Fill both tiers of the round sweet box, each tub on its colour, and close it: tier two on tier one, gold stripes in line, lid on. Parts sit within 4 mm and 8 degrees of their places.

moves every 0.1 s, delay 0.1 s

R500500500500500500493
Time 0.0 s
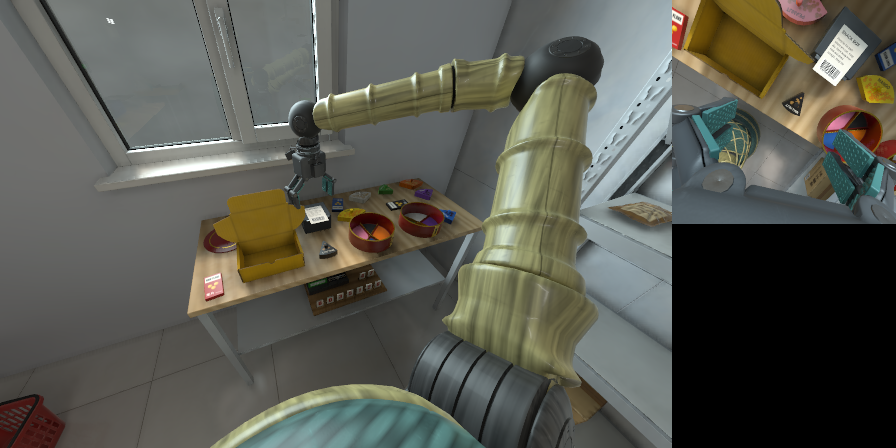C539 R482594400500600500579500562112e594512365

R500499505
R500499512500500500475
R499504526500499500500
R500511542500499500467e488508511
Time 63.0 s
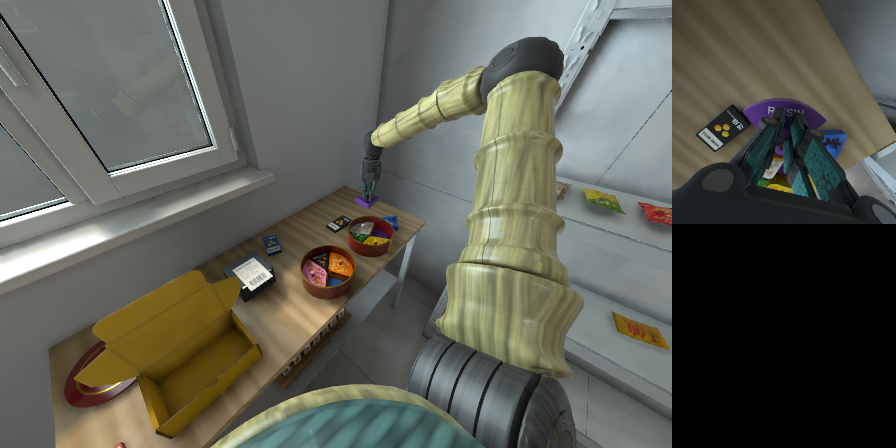C539 R537629462499600501597501478011e582511370

R510498457499537499500e493466477
R510499457499537500500
R510499457499537500500
R510499457499536500500
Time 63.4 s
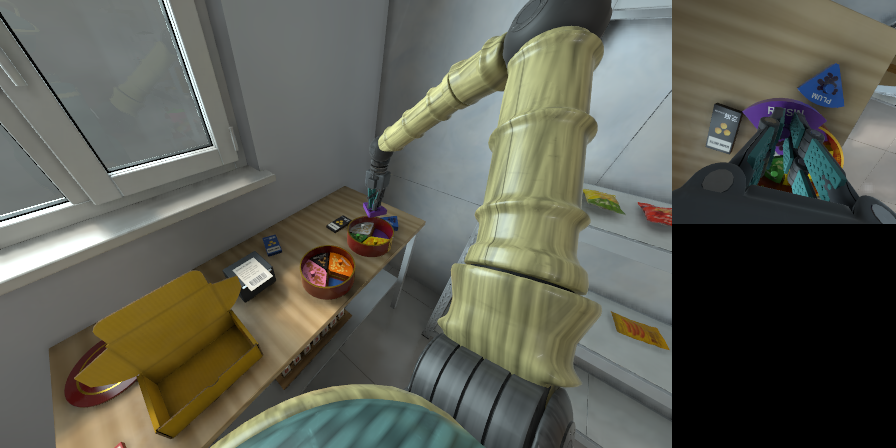C539 R541629444499600501571501430011e581496360

R509499460499534500500e481471479
R508499469499527500500e485479484
R506499479499518499500e488486489
R502500489499509499500
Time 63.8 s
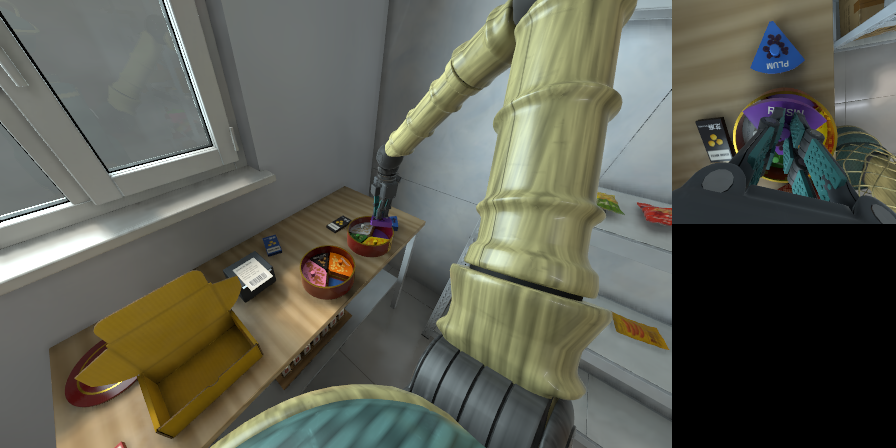C538 R545629429499600500534501406011e573484351

R500500496500503500500
hold
R500499500500500500500
R499501500
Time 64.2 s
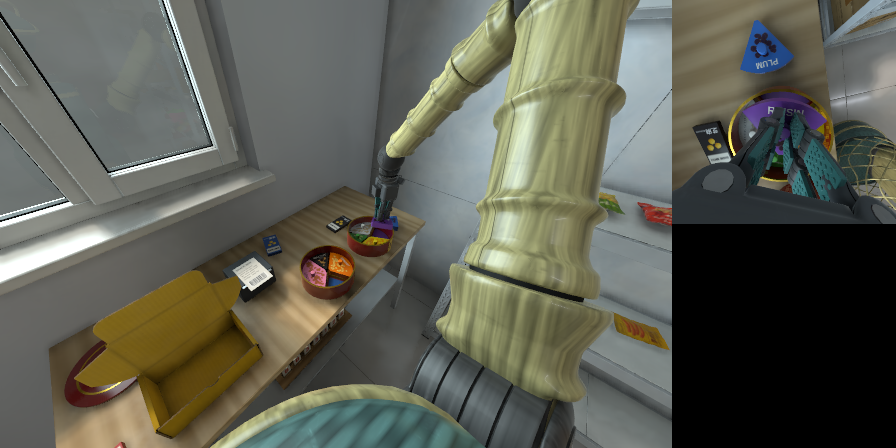C539 R545629427500600500529500404011e572482349

R499510500
R500520500500499500500
R502528501
R503530502e500517518
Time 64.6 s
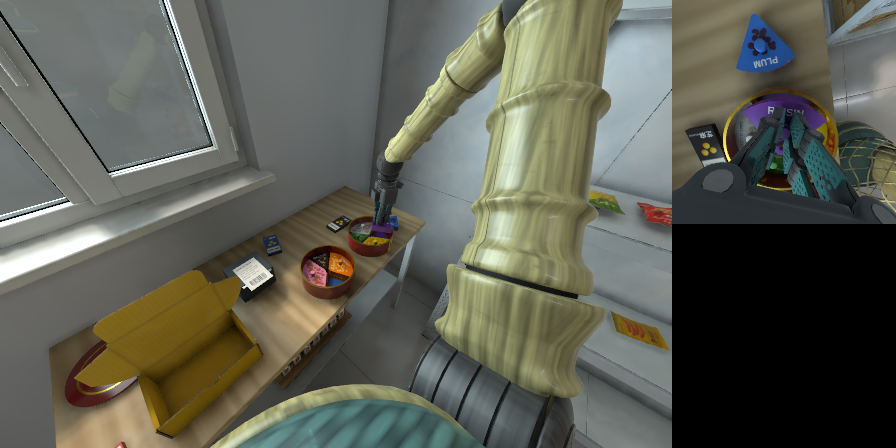C539 R545635427500600500530500404011e571485352

R502525501
R501518500
R500513499
R500511499
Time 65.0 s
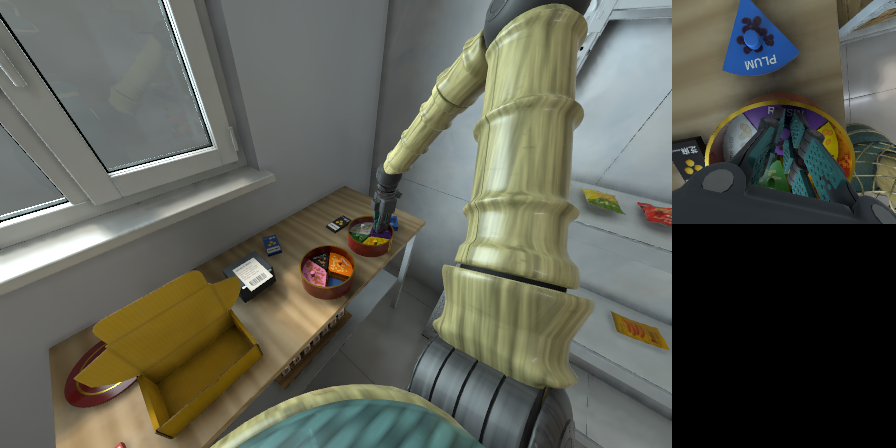C539 R546645428500600500530500405011e570491359

hold
R500503500
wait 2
R500503500500500500511
hold
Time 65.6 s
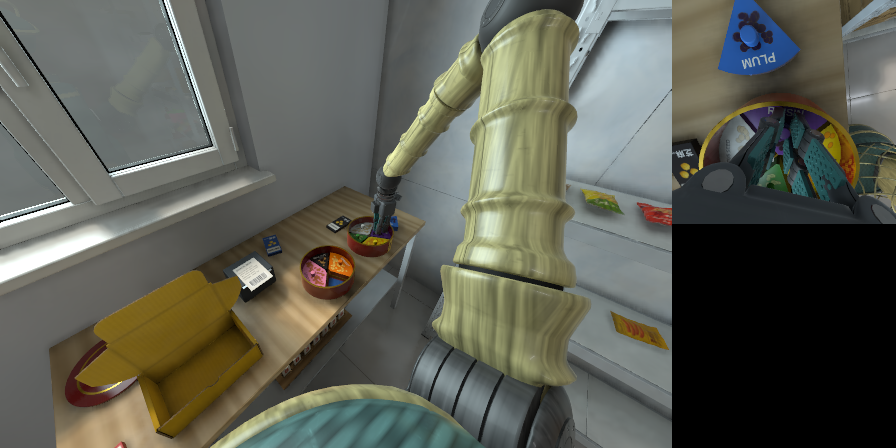C538 R546647428500600500530500405011e569492360

hold
hold
R500496499
R500489499
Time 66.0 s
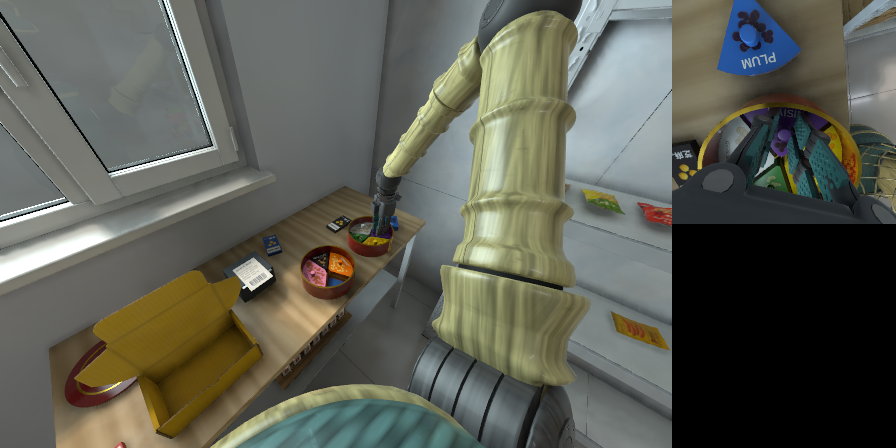C539 R546647428500600500530500405022e569492361

R500477500e506489487
R501464501e509483481
R509466510500501500506e511488485
R521481524500503500500e515503498
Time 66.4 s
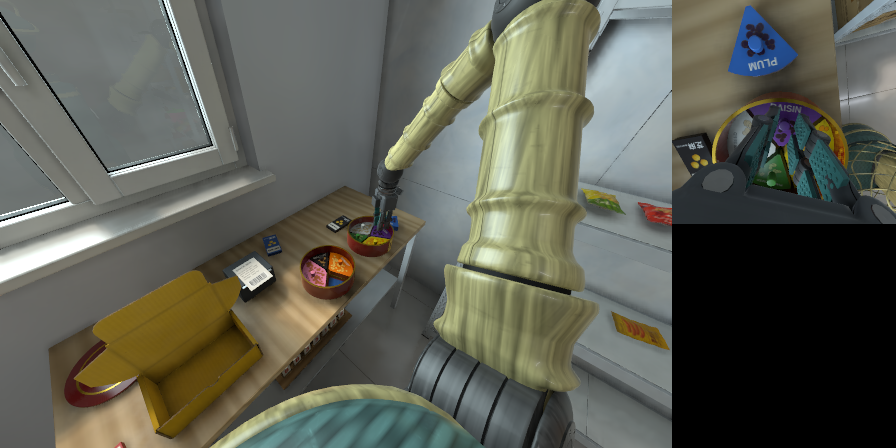C539 R547639428500600500530500405022e571488355

R528497533500504500508e517516509
R530506535500504500500e515520514
R524507527500503500500e510519513
R515506517500502499500e506514510
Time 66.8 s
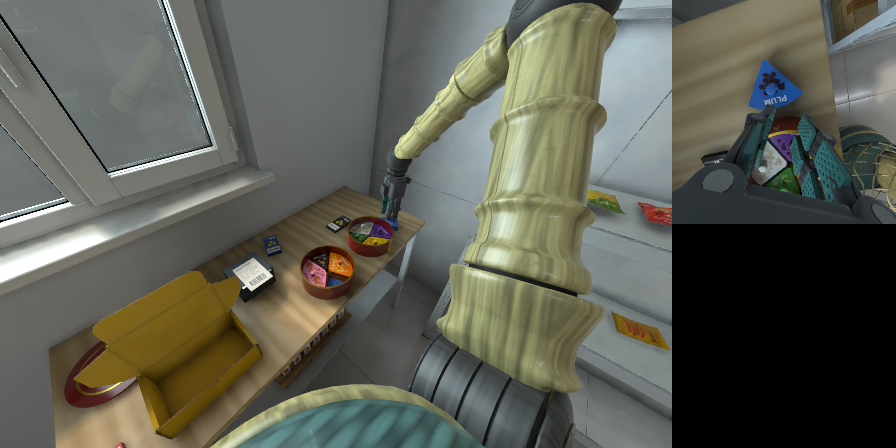C539 R557635440500600500525500403032e578492357

R507503509e502508506
R502500503501501500500e501503503
R500499499501501500503e501501501
R499499499500500500503e501501501
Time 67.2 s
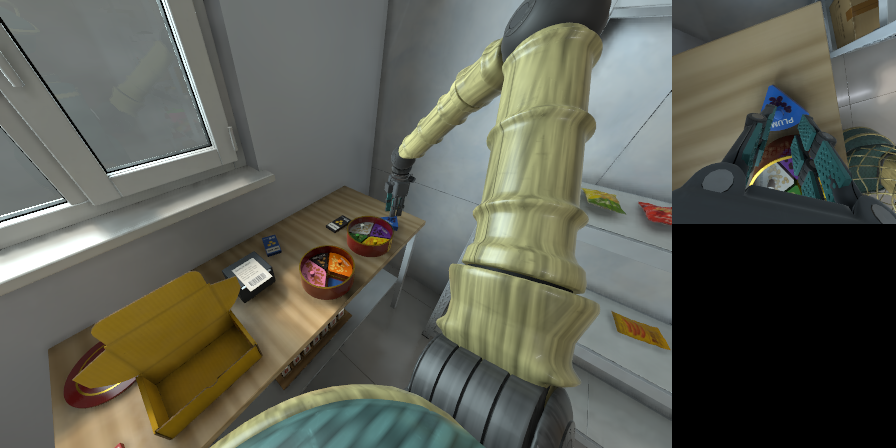C539 R561637445500600500523500403032e579496359

Re500502501
R501501501500500500500
hold
hold
